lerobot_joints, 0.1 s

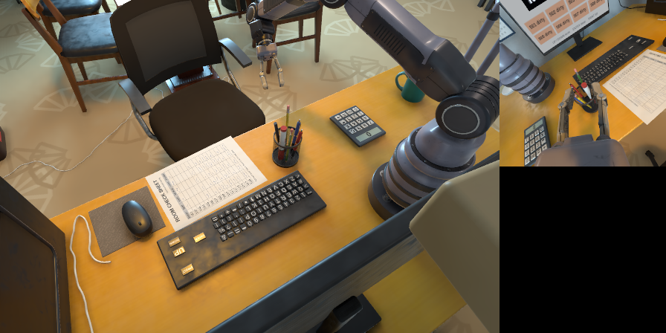R joints 22 64 66 32 107 34, 429 -66 227, -50 76 -42, 86 50 -12, 31. Camera 210 590 781, 24 -54 -80, -92 -39 -1
{"j1.pos": 22.4, "j2.pos": 64.2, "j3.pos": 66.1, "j4.pos": 32.5, "j5.pos": 107.3, "j6.pos": 34.3, "grip.pos": 34}

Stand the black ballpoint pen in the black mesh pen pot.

{"j1.pos": 22.9, "j2.pos": 63.5, "j3.pos": 62.4, "j4.pos": 33.0, "j5.pos": 111.7, "j6.pos": 36.9, "grip.pos": 76}
